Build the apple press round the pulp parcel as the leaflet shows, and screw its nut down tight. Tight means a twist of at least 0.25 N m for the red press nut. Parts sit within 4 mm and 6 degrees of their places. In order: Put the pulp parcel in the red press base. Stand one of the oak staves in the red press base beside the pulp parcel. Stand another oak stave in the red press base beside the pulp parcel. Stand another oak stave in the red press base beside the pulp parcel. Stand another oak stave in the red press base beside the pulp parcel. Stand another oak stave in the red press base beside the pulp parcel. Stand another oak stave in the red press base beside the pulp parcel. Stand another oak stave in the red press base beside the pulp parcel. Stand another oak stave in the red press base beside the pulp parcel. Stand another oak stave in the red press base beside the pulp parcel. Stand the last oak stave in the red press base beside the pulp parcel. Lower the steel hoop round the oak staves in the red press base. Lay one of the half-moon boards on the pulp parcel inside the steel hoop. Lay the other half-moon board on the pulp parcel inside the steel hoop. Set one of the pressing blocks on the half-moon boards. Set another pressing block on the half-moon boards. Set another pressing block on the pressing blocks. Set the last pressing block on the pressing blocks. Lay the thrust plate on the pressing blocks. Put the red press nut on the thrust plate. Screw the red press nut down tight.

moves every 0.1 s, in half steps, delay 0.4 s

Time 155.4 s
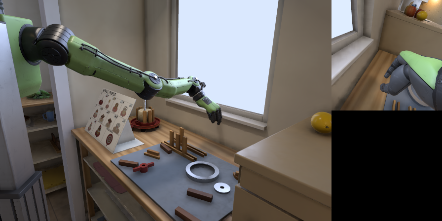C516 R563589505527595515559496419009t515530624i515564626m507544574r490540566e484536464

R500522500e500524500
hold
hold
hold
hold
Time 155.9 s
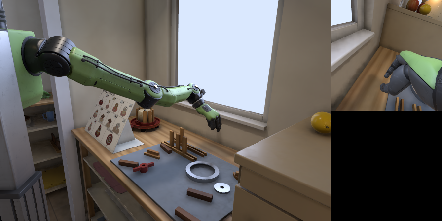C516 R563598505527595515559496419009t515530624i515564626m507544574r490540566e484545464

R497500502498498501500i500501499
R487498509491486501500t500497500i500503499
R478496518485474503500i500503500
R472496520481468504500
R471494521479466505500
R470496519479466505500
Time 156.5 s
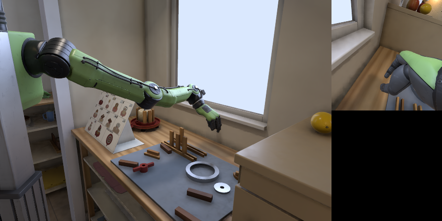C516 R563598505527595515559496420009t515530624i515564625m507544574r490540566e484546464

R470496519481468504500
R470496519481468504500
R467496519481466504500
R466498517479466505500
R466498517481466504500
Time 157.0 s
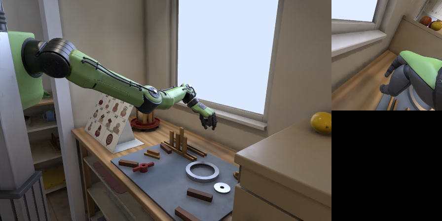C516 R556597509520598506579487440013t515527624i516567625m507544574r490540566e484550460

R467496519481468504500
R466496517481468504500
R466496517481466504500
R467496516481466504500
R467496516481466504500
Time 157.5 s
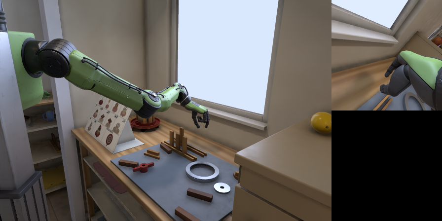C516 R547596513517598494593482469013t515527624i516567625m507544574r490540566e483553456

R466496514481466504500
R464498516480466502500
R466496514481466501500
R466496514481468501500
R466496514481468501500
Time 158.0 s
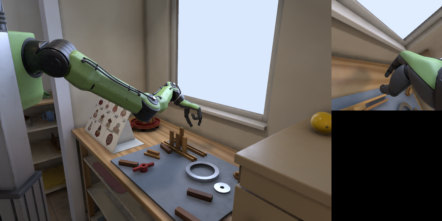C516 R539595516518597482598482502013t515527624i516567625m507544574r490540566e482556454

R466496517481466501500
R466498517481466501500
R466496514481466501500
R469496512483468500500
R481498508488480501500
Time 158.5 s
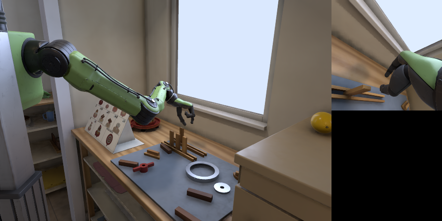C516 R530594519524593471593486534013t515527624i516567625m507544574r490540566e481558452

R492500503
hold
R498500501500500500500
hold
R500502500
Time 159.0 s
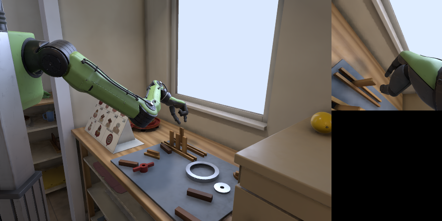C516 R523593522533588465580494559013t515527624i516567625m507544574r490540566e479561451

R498520501503500500500
R498538501504498502500
R498542501502498503500
R500534500502500503500t500503500i500497500
R500526500502500503500t500504499i500496499r500500499
R500522500t500502500i500498500r500499500
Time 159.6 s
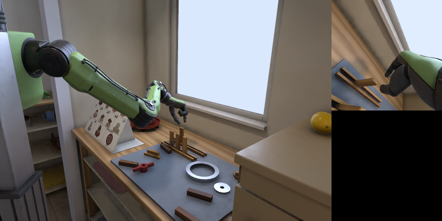C516 R523595523533588465580494560013t515527624i516567625m507544574r490540566e479561451

R498512501t500503499i500497499r500500499
Rt500500501i500500501r500500501
R500500500502500499500t500502500i500497500r500501500
Rt500500501i500499501
Rt499504500i500495500
